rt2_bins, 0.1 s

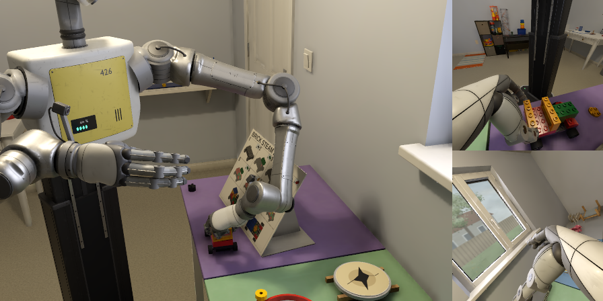R 635 -121 555, 22 94 -25, 97 -18 17, 104, tips 9 -10 133, 25 112 135, 7 113 135, -11 113 131. L 335 251 90, -43 32 -84, 50 86 7, 37, tips 13 -15 133, 16 -87 135, 7 -48 68, -11 -47 60. Base. Camera 1247 -518 879, -69 60 -40, 67 74 -4

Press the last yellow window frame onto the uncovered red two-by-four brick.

0 128 128 128 128 128 128 0 128 128 128 128 128 128 128 128 128 128 128 128 128 129 128 121 132 128 202 128 128 128 128 128 128 128 128 128 128 128 128 128 128 128
